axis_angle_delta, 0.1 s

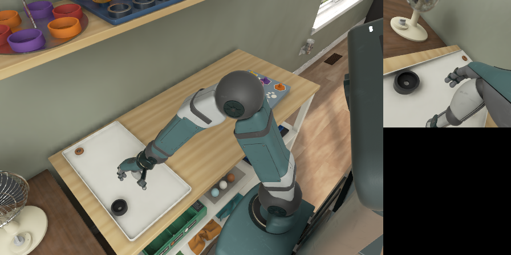R 516 170 82, -2 8 -100, 98 20 0, 81, tips 15 -1 125, 24 95 125, 6 95 125. Base. Camera 16 422 898, 45 -53 -72, -78 -63 -2

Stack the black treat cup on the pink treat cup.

position: -0.1 5.4 -0.8; rotation: 0.15 -0.02 0.99 5.0; gripper: 8.1; thumb: 0.0 0.0 0.0; index: 0.0 0.0 0.0; middle: 0.0 0.0 0.0
base: 0.0 0.0 0.0
